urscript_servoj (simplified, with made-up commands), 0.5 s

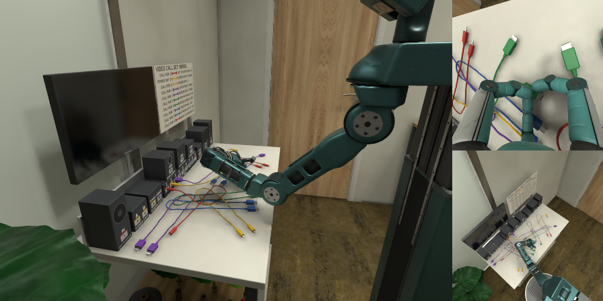R joints 16 36 75 -76 -106 -106, 462 -297 20, -24 -46 -85, 40 76 -52, 8, tips 0 -1 129, 15 9 136, -17 10 137. Torso joints 547. Base. Camera 274 690 535, 23 -91 -35, -97 -24 -1
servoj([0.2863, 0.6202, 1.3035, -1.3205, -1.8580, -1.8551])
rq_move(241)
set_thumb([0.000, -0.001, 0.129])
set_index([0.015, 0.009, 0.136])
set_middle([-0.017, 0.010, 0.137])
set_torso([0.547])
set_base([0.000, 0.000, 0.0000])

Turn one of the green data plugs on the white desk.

servoj([0.2890, 0.6143, 1.2746, -1.3026, -1.8514, -1.8144])
rq_move(255)
set_thumb([0.000, -0.001, 0.130])
set_index([0.000, 0.000, 0.124])
set_middle([0.001, -0.001, 0.123])
set_base([0.000, 0.000, -0.0002])
